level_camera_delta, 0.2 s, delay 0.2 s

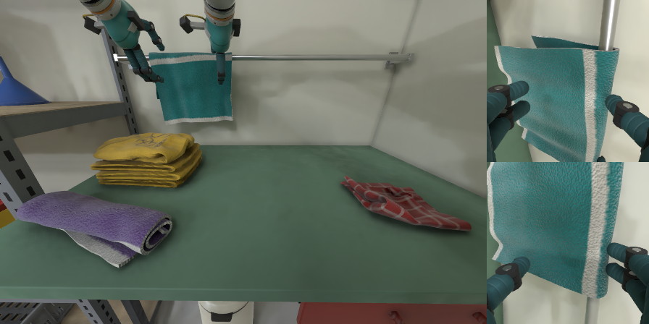R -71 -67 555, -15 50 85, -11 -87 49, 80, tips 0 -49 146, 12 48 147, -12 48 146. L -238 -70 533, 13 50 86, 8 -87 49, 79, tips 0 48 146, 12 -48 146, -12 -48 147. Base. Head 0 24. Camera 1074, 0 41 91, 100 0 0

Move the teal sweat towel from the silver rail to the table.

R485501497500499501498t500500500i500499500m500495500 L485500495500499500501t500500500i500499500m500500500 B503492495
